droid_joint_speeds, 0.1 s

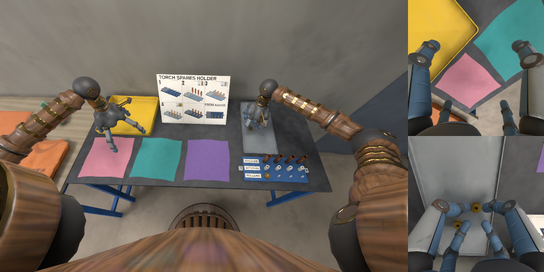R joints 53 64 -98 95 64 -85 0, 673 -275 60, -1 0 -100, 71 71 0, 44, tips 0 -32 179, 32 0 179, 0 32 179, -31 0 179. L joints 84 67 -95 119 67 -97 125, 528 442 168, 0 0 -100, 0 -100 0, 195, tips 0 110 179, 110 0 179, 0 -110 179, -110 0 179. Torso joints 469. Base. Camera 105 3 847, 51 2 -86, 3 -100 0

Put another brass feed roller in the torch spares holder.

[-0.03, -0.11, -0.07, -0.14, -0.10, 0.12, -0.05, 0.78, 0.000, 0.000, 0.000, 0.000, 0.000, 0.000, 0.000, 0.000, 0.000, 0.000, 0.000, 0.000, 0.00, 0.00, 0.00, 0.00, 0.00, 0.00, 0.00, 0.00, 0.000, 0.000, 0.000, 0.000, 0.000, 0.000, 0.000, 0.000, 0.000, 0.000, 0.000, 0.000, 0.000, 0.000, 0.000, 0.00]
